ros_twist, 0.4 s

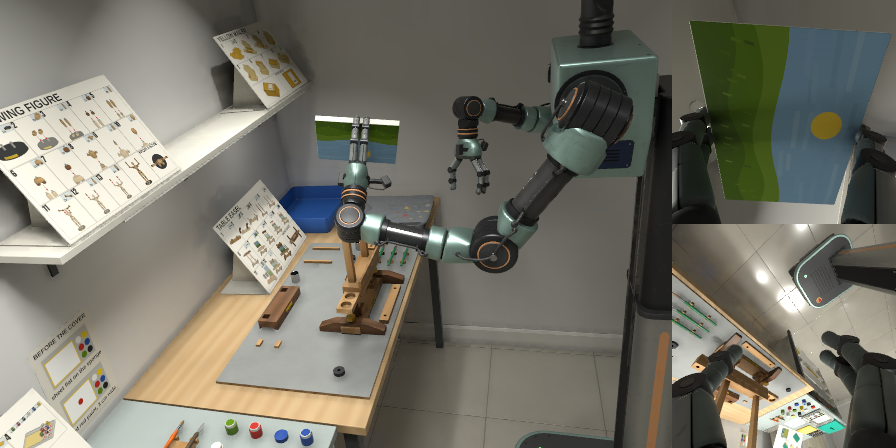R 357 -289 326, 3 22 -97, -83 55 10, 87, tips 0 -56 146, 12 49 147, -12 48 147. L 573 26 587, 4 -84 55, 25 -52 -82, 126, tips 0 83 141, 12 -81 142, -12 -81 142. Base. Camera 187 1285 992, 33 -84 -42, -94 -29 -15

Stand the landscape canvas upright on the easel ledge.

right_twist: {linear: {x: 0.021, y: 0.081, z: 0.124}, angular: {x: 0.46, y: 0.40, z: -0.35}}
right_gripper: {position: 0.058}
right_thumb: {thumb_x: 0.000, thumb_y: 0.026, thumb_z: 0.000}
right_index: {index_x: 0.000, index_y: -0.033, index_z: 0.000}
right_middle: {middle_x: 0.000, middle_y: -0.033, middle_z: 0.000}
left_twist: {linear: {x: 0.048, y: 0.053, z: -0.033}, angular: {x: -0.43, y: 0.51, z: -0.12}}
left_gripper: {position: 0.126}
left_thumb: {thumb_x: 0.000, thumb_y: 0.000, thumb_z: 0.000}
left_index: {index_x: 0.000, index_y: 0.000, index_z: 0.000}
left_middle: {middle_x: 0.000, middle_y: 0.000, middle_z: 0.000}
cmd_vel: {linear: {x: 0.000, y: 0.000}, angular: {z: 0.000}}
